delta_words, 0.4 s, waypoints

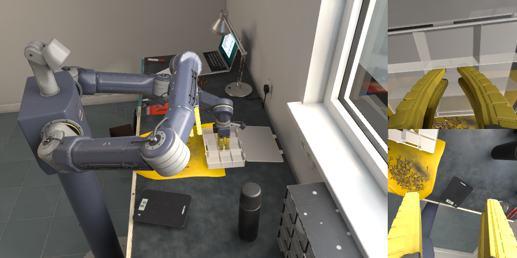R -56 758 969, 0 100 0, 26 0 -96, 110. L 83 1125 1240, 0 100 0, 9 0 -100, 21. Camera 2006, -3 63 78, 100 6 0

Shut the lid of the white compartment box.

R right 19 down 45 away 34 cw 2 close 11 L right 4 up 47 away 8 tipnear 2 ccw 1 tipright 1 close 2
